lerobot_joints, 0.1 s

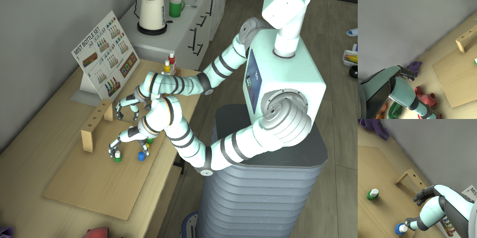R joints 28 13 -27 104 35 -116 83, 490 -122 946, 0 -1 -100, 98 -21 0, 39, tips 12 13 104, 20 65 105, 5 65 105. L joints 38 -10 16 125 61 -165 62, 454 215 1104, 0 0 -100, -100 0 0, 81, tips 13 10 103, 18 -89 104, 3 -89 105. Torso joints 345. Base. Camera 391 990 1926, -7 -75 -66, -100 2 7
{"right_j1.pos": 28.4, "right_j2.pos": 12.7, "right_j3.pos": -26.6, "right_j4.pos": 103.7, "right_j5.pos": 35.4, "right_j6.pos": -115.8, "right_j7.pos": 83.5, "right_grip.pos": 49, "right_thumb_x.pos": 12.0, "right_thumb_y.pos": 13.0, "right_thumb_z.pos": 104.1, "right_index_x.pos": 20.2, "right_index_y.pos": 65.2, "right_index_z.pos": 105.4, "right_middle_x.pos": 5.3, "right_middle_y.pos": 64.9, "right_middle_z.pos": 105.0, "left_j1.pos": 38.3, "left_j2.pos": -10.1, "left_j3.pos": 16.2, "left_j4.pos": 125.0, "left_j5.pos": 60.6, "left_j6.pos": -165.1, "left_j7.pos": 61.7, "left_grip.pos": 100, "left_thumb_x.pos": 12.8, "left_thumb_y.pos": 10.3, "left_thumb_z.pos": 103.3, "left_index_x.pos": 17.8, "left_index_y.pos": -89.0, "left_index_z.pos": 104.3, "left_middle_x.pos": 3.5, "left_middle_y.pos": -89.5, "left_middle_z.pos": 105.3, "t1.pos": 345.5, "forward.pos": 0.0, "left.pos": 0.0, "turn_left.pos": 0.0}

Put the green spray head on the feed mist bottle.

{"right_j1.pos": 34.7, "right_j2.pos": 12.5, "right_j3.pos": -34.9, "right_j4.pos": 92.6, "right_j5.pos": 33.8, "right_j6.pos": -103.0, "right_j7.pos": 81.0, "right_grip.pos": 49, "right_thumb_x.pos": 12.1, "right_thumb_y.pos": 13.1, "right_thumb_z.pos": 104.1, "right_index_x.pos": 20.2, "right_index_y.pos": 65.5, "right_index_z.pos": 105.4, "right_middle_x.pos": 5.2, "right_middle_y.pos": 64.9, "right_middle_z.pos": 105.0, "left_j1.pos": 38.3, "left_j2.pos": -10.1, "left_j3.pos": 16.2, "left_j4.pos": 125.1, "left_j5.pos": 60.6, "left_j6.pos": -165.1, "left_j7.pos": 61.6, "left_grip.pos": 100, "left_thumb_x.pos": 12.8, "left_thumb_y.pos": 10.3, "left_thumb_z.pos": 103.3, "left_index_x.pos": 17.8, "left_index_y.pos": -89.0, "left_index_z.pos": 104.3, "left_middle_x.pos": 3.5, "left_middle_y.pos": -89.5, "left_middle_z.pos": 105.3, "t1.pos": 345.7, "forward.pos": 0.0, "left.pos": 0.0, "turn_left.pos": 0.0}
